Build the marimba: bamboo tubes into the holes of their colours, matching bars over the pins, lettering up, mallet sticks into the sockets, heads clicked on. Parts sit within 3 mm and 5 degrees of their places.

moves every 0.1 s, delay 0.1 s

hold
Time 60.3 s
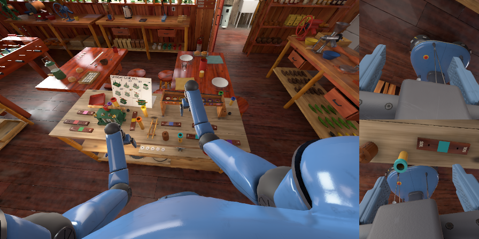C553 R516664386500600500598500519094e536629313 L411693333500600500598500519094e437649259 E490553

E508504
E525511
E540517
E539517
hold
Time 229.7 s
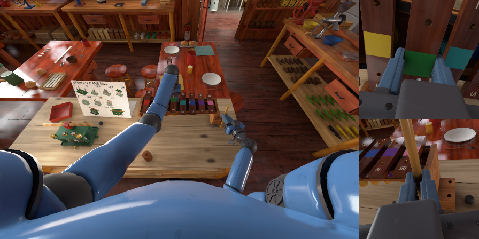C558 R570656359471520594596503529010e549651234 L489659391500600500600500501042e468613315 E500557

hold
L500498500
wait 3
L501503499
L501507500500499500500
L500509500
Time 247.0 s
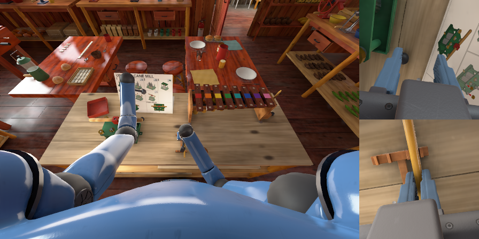C558 R508697334500598521600500502010e550651254 L413665382476597498492500600049e439626306 E500557

R500490499 L508502498500498499500
R500480500501500501500 L518505497500496499500
R500472505506497503500 L529508495501494498500
R501469509510495505500 L535512493501492498500
R501473511513494507500 L531518490500492498500
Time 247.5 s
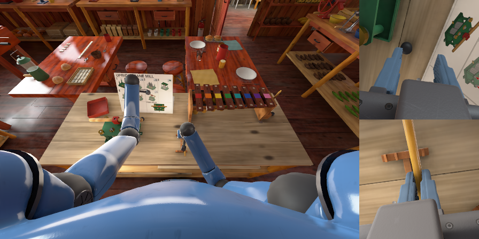C558 R509688335496596526600503505010e551651254 L423668381478598498485499599049e442628305 E500557

R500478511514493508500 L523523488500493498500
R500481512514492508500 L510528490500494499500
R500482512514492508500 L499531492500495500500
R500482511514493507500 L492527495500497500500
R499482510515493507500 L491520497
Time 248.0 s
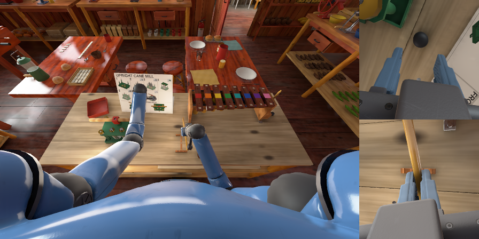C558 R508676342477585548597514521010e555652247 L430682376480598495474500596049e445633300 E500557

R499482510515493508500 L495510499500499500500
R500482509515493508500 L499503500
R500482509515493508500
R500482508515493507500
R500480508515493507500
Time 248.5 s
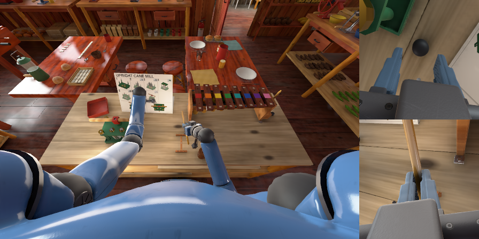C558 R508666347458564564590520539010e558652238 L428686376480598495472500596049e444633299 E500557

R500480508514493508500
R499480507514494508500
R499480506515494507500
R499479505515494507500
R499479505515494507500
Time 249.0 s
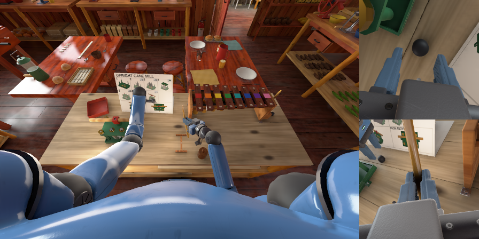C558 R508655351442538572581519555010e558651233 L428686375480598495473500596049e444633299 E500557

R500481504515495507500
R500482503514495507500
R499482503513495506500
R499482503513495506500
R499482502513496506500
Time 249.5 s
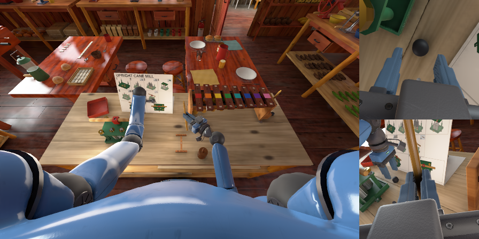C558 R507645353432511572573513567010e557651232 L428686375480598495473500596049e444633299 E500557

R500483501512496506500
R500487500510497505500
R500490500507498503500
R500494500504499502500
R500498500
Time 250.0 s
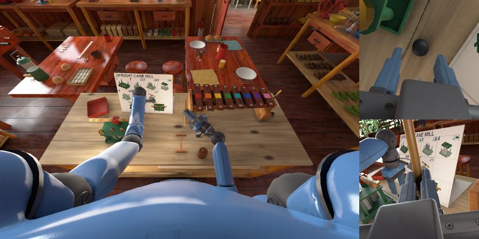C558 R507638354428492569568507573010e557651234 L428686375480598495473500596049e444633299 E500557

hold
hold
L498509500
L496519501500500500494
L495523501
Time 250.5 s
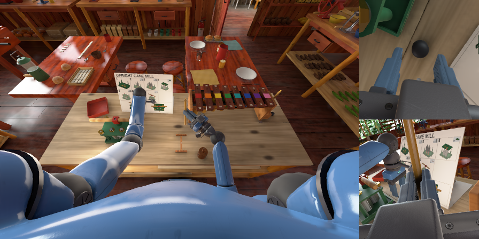C558 R507638354428491568568507573010e556651234 L427689376480598494473500596049e444633299 E500557

L496522501500500500493
L498517500
L499511499
L500505499
hold
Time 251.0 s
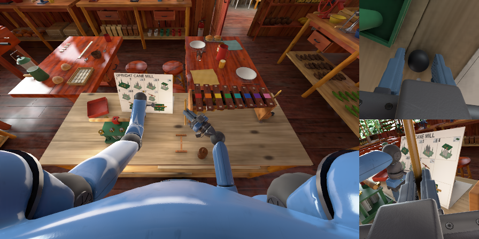C558 R507638354428491568568507573010e557651234 L426698376480598494472500596042e444632300 E500557

hold
L500500500500500500460
hold
hold
hold
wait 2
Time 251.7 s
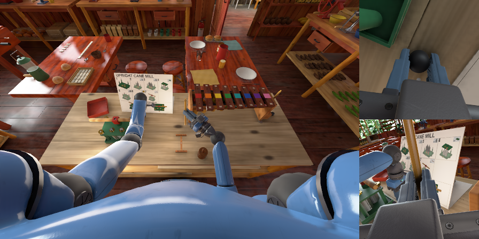C558 R507638354428491568568507573010e557651234 L426699376480598494472500596028e444632300 E500557

L500498500
L500490500
L502480500500501500500
L509470502500506500500
L518464505500511500500
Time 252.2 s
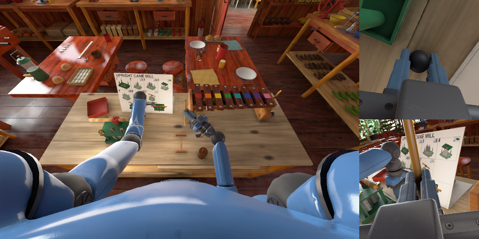C558 R507638353428491568568507573010e557651234 L426694376480598495473500596028e444633299 E500557

L524465505500514500500
L526469504500516500500
L525473504499518500500
L524476506499518500500
L525477508500517500500
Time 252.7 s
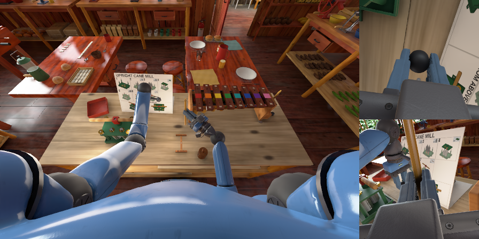C558 R507638354428491568568507573010e556651234 L438677378479598500500500600028e449633300 E500557

L525479509500517500500
L525480510500518500500
L526480511500518500500
L526480511501517500500
L526480511501517500500
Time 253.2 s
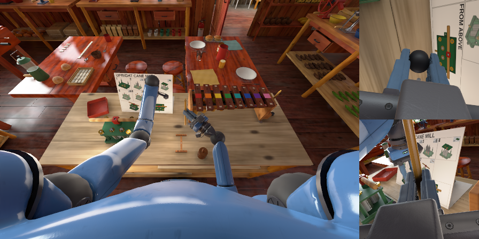C558 R507638354428491568568507573010e557651234 L452665384480598507534500594028e455629303 E500557

L526481511500518500500
L526481512500518500500
L526481511500517500500
L526481512501517500500
L527481512501518500500
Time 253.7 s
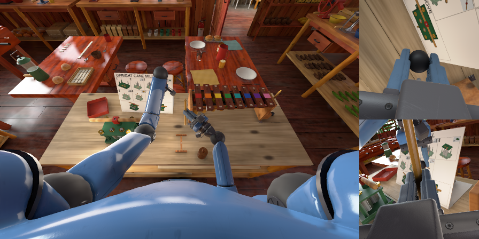C558 R507638354428491568568507573010e557651234 L466654390483598514563500578028e461623308 E500557

L526482512501518500500
L527482513501517500500
L527482514500517500500
L527481514500518500500
L527482514500518500500
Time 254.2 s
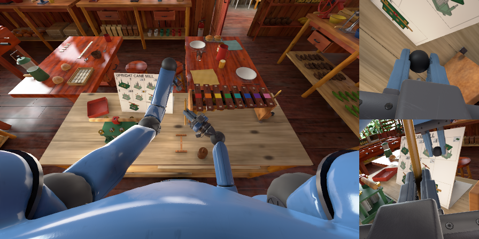C558 R507638354428491568568507573010e557651234 L481644398489597519585499552028e468615314 E500557

L527483513501517500500
L526483513501516500500
L520486510500512500500
L514490507500509500500
L507495503
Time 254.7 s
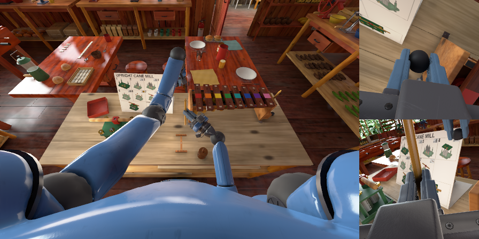C558 R507638354428491568568507573010e556651234 L494635405495597522597500525028e473603320 E500557

hold
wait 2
L500500500
B500499500
B500496500
B500490500
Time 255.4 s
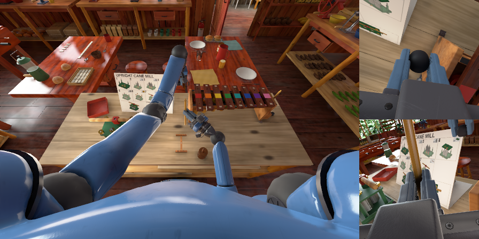C558 R507638354428491568568507573010e557651234 L496634406496597523598500521028e474601321 E500557

B500484500
B500479500
B500475500
B499470501
B499466501
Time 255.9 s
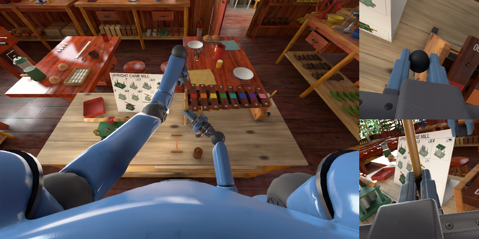C558 R507638354428491568568507573010e557651234 L496634406496597523598500521028e474601321 E500557

B499462500
B500458500
B500454500
B500450500
B499447501
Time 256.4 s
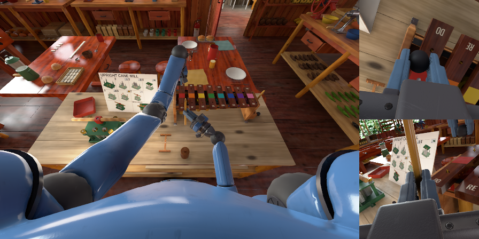C558 R507638354428491568568507573010e557651234 L497634406496597523598499521028e475601321 E500557

B499445501
B499443500
B499440500
B499439501
B500438501
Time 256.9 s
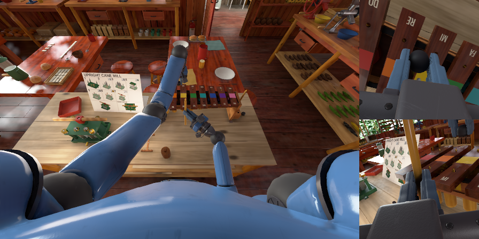C558 R507638354428491568568507573010e557651234 L497634406496597523598500521028e475601321 E500557

B500438500
B499438500
B499438500
B499439501
B499440501
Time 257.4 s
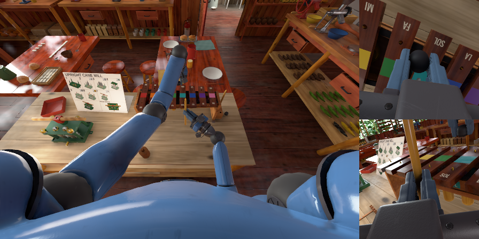C558 R507638353428491568568507573010e557651234 L496634406495597522598500521028e474601321 E500557

B499442500
B500443500
B500446500
B499449501
B499452501
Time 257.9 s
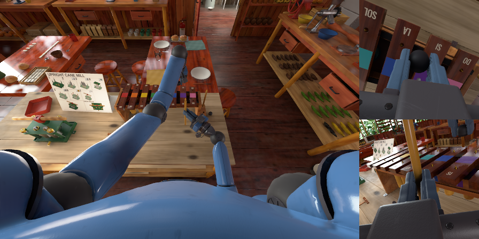C558 R507638354428491568568507573010e556651234 L496634406495597523598500521028e474601321 E500557

B499456500
B500460500
B500464500
B500468500
B499472500
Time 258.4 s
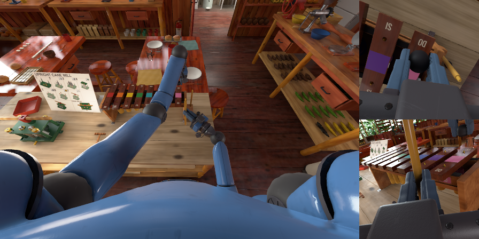C558 R507638354428491568568507573010e556651234 L496634406495597523598500521028e474601321 E500557

B500477500
B500482500
B500488500
B499493501
hold
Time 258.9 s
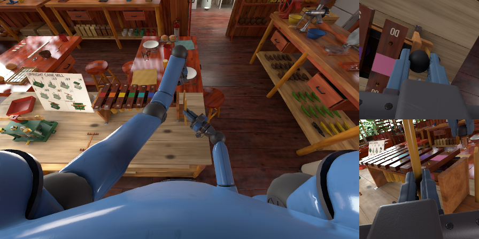C558 R507638354428491568568507573010e556651234 L496634406495597523598500521028e474601321 E500557

hold
hold
hold
hold
R501502509501500500500
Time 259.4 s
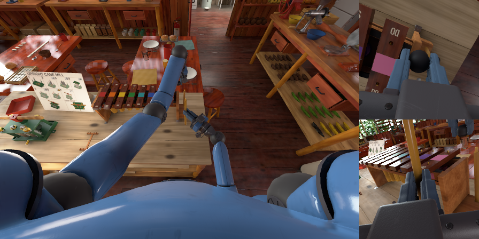C558 R507638354428491568568507573010e557651234 L496634406496597523598500521028e475601321 E500557

R501505520502501501500
R500508531504501501500
R500511540505501501500
R500510546505502501500
R501508547505502501500
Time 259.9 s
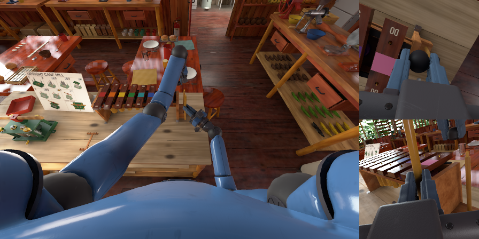C558 R507641366428486568569504573010e556652247 L496634406496597523598500521028e474601321 E500557

R500508541504501501500
R499510532503501501500
R499514518
R499516507
R500511501
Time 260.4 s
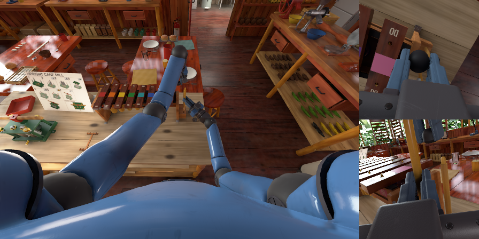C558 R507647386430480569570500571010e554649266 L496634406495597523598500521028e474601320 E500557

hold
hold
hold
R499502500501500500500
R499504500
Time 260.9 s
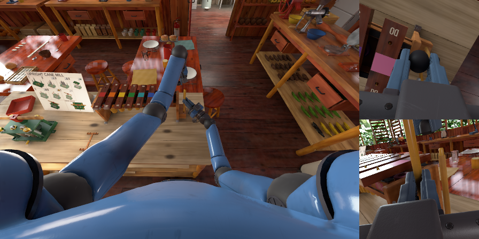C558 R507650386430480569570500571010e554649267 L496634406496597523598500521028e474601321 E500557

R499505500
R500507499
R500507499
R500507500
R500504500
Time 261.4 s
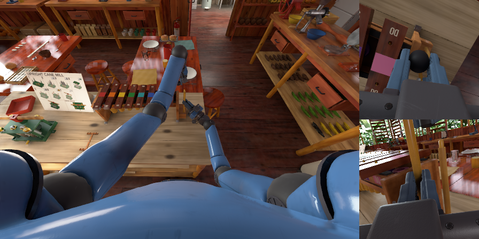C558 R506654386430479569570500571010e554649268 L496634406496597523598500521028e474601321 E500557

hold
hold
R500506499
R500513499
R500519500
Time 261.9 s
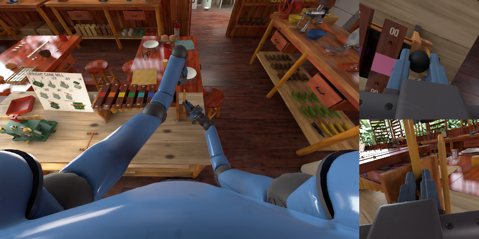C558 R506656386430479569570500571010e554649268 L496634406496597523598500521028e474601321 E500557

R500521500
R500516500
R500510500500500500520
hold
hold
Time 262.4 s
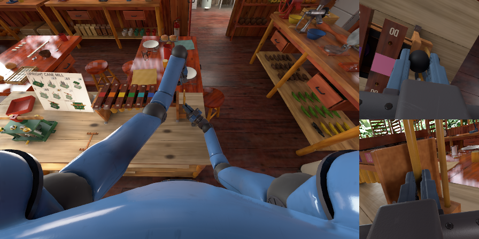C558 R507665386430479569570500571011e553648271 L496634406496597523598500521028e474601321 E500557

hold
hold
hold
R501500499500500500519 L501499499
R507499493 L505497497500503500500
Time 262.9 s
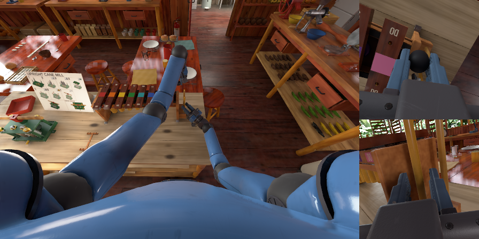C558 R507665386430479569570500571037e553648271 L496634406496597523598500521028e474601321 E500557

R513497486500500499500 L510494495499506500500
R518496483498500497500 L516492491499508500500
R519497484496499495500 L520491489499510500500
R513501490494498492500 L520498490499510500500
R507504498492498490500 L516506492499509500500
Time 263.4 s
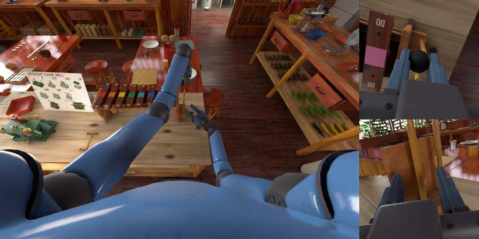C558 R514664379429486569569499572049e555650263 L504631403499598522600500507028e477601320 E500557

R505507503491498488500 L509514496
R503509505490497487500 L503516499500502500500
R503509506489497487500 L500510500
R503509507489497486500
R503510506489497486500
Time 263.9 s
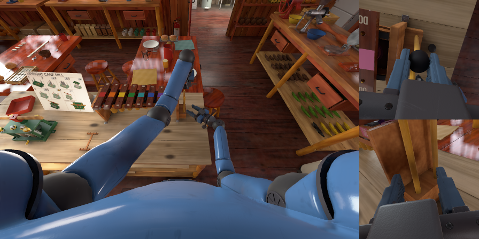C558 R517668381426516565565496576049e557650263 L508637401500598521600500500028e479603318 E500557

R504510506489497486500
R504511506488497485500
R504511506488497485500
R505510506489497485500
R505510505489497485500
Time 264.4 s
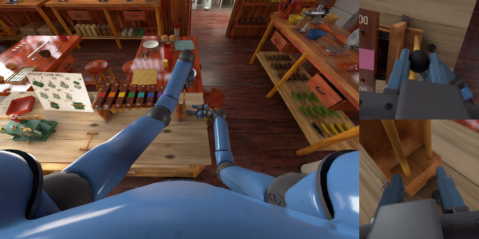C558 R519674385431549554559495580049e557648272 L508637401500598521600500500028e479603318 E500557

R506510505488497486500
R506510505488497486500
R506509505489497485500
R507509504489497485500
R507510504489497486500
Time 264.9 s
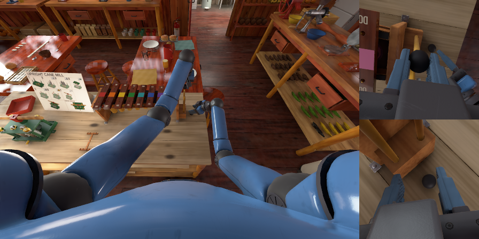C558 R522680388446576537553497584049e555643285 L508637401500598521600500500028e479603318 E500557

R507511504489497487500
R506510503491498489500
R504508501494499492500
R502504500497499496500
hold
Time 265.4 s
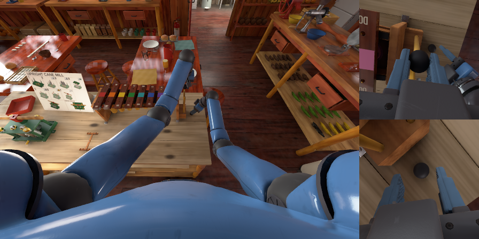C558 R525685389462590522550500587049e553636296 L508637401500598521600500500028e479603318 E500557

hold
R500500499
L500501500
L500504500
L499507499
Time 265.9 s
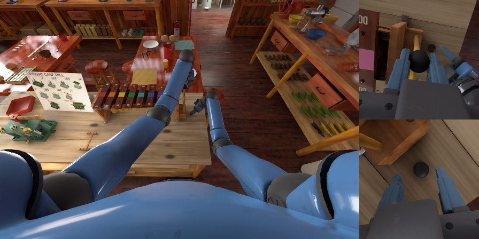C558 R526685389462590522549500587049e553636297 L508637401500598521600500500028e479603318 E500557

L499508499
L499508499
L500507500
L500507500
L500508500
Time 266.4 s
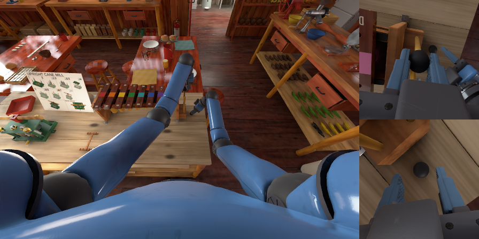C558 R526685389462590522549500587049e553636297 L507641401500598521600500500028e478605317 E500557

L500511499
L500511499499500500500
L500513500
L499513500
hold
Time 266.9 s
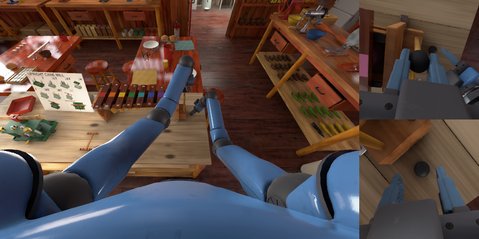C558 R526685390462590522549500587049e553636298 L508644402500598522600500500028e478606318 E500557

hold
hold
L499503500
L500497500
L500491501
L500486500
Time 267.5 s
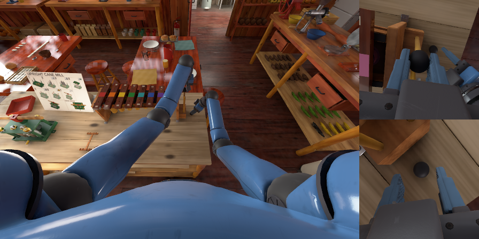C558 R526685389462590522549500587049e553636297 L507643401500598521600500500028e478605317 E500557

L500486499
L500489499
hold
L500499500
L500500500
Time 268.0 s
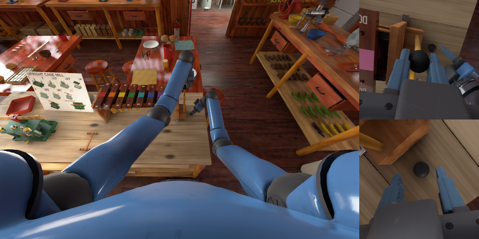C558 R526685390462590522549500587049e553636297 L507638401500598521600500500028e478604318 E500557

hold
R500501500 L500500499
R498509502 L500504499
R496519504500500500494 L500508500
R495524504 L500510500
